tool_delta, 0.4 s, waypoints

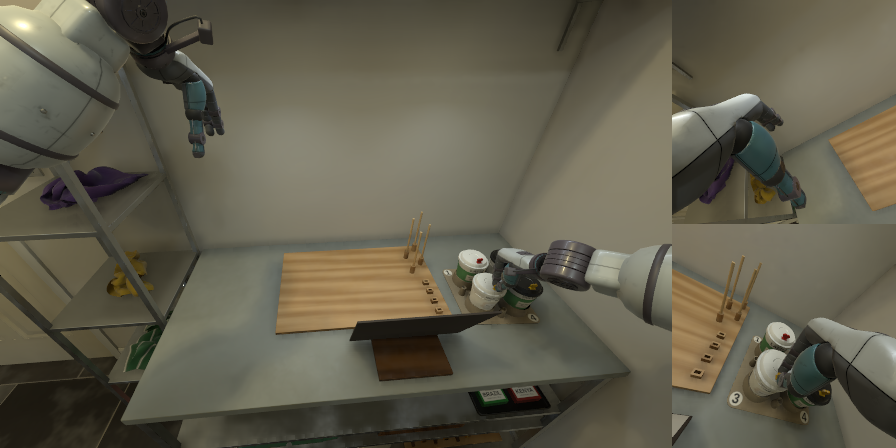R 477 597 528, 2 100 9, 14 -9 99, 0, tips 21 50 152, 25 66 155, 9 56 78. L -276 183 574, 0 100 0, 12 0 -99, 119, tips 22 14 152, 30 -130 154, 6 -130 154. Base. Camera 746, 0 58 81, 100 0 0

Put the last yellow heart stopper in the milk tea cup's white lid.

R500501489500500502500t500499500i500501500m500500500 L500500501500500500500 B500500500
